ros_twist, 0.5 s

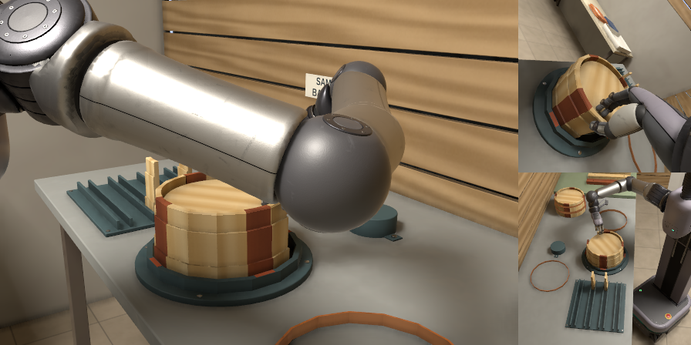R 332 -324 116, -1 8 -100, 41 91 7, 18, tips 13 24 105, 20 55 106, 5 54 105, -8 35 48. Base. Camera -383 -457 380, 93 21 -29, 22 -98 0

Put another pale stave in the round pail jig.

twist: {linear: {x: 0.051, y: 0.074, z: 0.042}, angular: {x: -0.01, y: -0.02, z: -0.61}}
gripper: {position: 0.020}
thumb: {thumb_x: 0.000, thumb_y: 0.000, thumb_z: 0.000}
index: {index_x: 0.000, index_y: 0.000, index_z: 0.000}
middle: {middle_x: 0.000, middle_y: 0.000, middle_z: 0.000}
ring: {ring_x: 0.000, ring_y: -0.001, ring_z: 0.009}
cmd_vel: {linear: {x: 0.000, y: 0.000}, angular: {z: 0.000}}
